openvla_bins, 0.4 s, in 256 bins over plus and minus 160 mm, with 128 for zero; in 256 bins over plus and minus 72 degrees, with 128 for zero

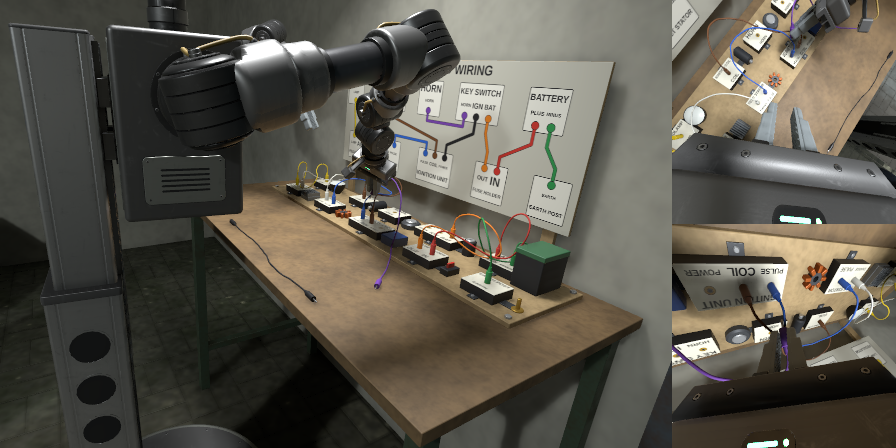R 104 -98 1180, 6 55 83, -77 -50 39, 10. L -73 -292 1256, 37 93 1, -57 23 -79, 21. Base. Camera 415, 6 -94 -33

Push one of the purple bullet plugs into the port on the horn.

175 122 173 135 112 90 0 128 128 128 128 128 128 48 128 128 128
